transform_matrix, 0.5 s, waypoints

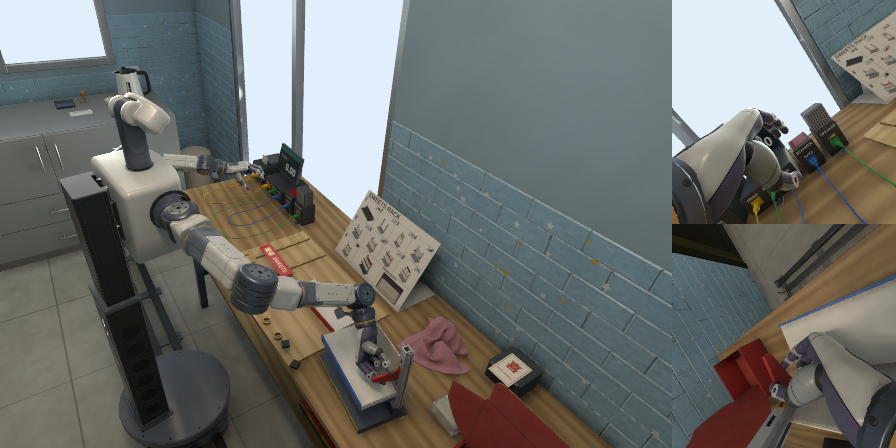R 308 -828 192, -1 -99 -15, -41 14 -90, 14, tips 18 26 124, 15 65 125, 6 45 62, -10 43 56, -22 42 51. L 588 240 191, 53 -31 -79, -73 31 -61, 64, tips 15 -7 124, 24 -86 126, 6 -87 125, -10 -40 66, -22 -39 60. Base. Camera -315 -1251 1176, 57 60 -57, 75 -66 6
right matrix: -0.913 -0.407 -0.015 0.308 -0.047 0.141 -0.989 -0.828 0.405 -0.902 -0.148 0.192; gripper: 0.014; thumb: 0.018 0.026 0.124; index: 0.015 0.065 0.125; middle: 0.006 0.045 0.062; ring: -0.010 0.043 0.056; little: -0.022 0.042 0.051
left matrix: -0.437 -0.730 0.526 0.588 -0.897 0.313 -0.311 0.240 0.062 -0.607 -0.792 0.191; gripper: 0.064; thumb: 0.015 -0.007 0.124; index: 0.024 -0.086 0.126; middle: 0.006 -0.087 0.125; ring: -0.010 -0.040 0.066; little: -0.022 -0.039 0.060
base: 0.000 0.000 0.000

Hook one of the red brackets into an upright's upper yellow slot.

right matrix: -0.912 -0.410 -0.015 0.308 -0.048 0.143 -0.989 -0.829 0.407 -0.901 -0.150 0.192; gripper: 0.024; thumb: 0.017 0.019 0.124; index: 0.015 0.073 0.125; middle: 0.006 0.045 0.065; ring: -0.010 0.042 0.058; little: -0.022 0.041 0.052
left matrix: -0.437 -0.730 0.526 0.588 -0.897 0.314 -0.310 0.239 0.061 -0.607 -0.792 0.192; little: -0.021 -0.039 0.060
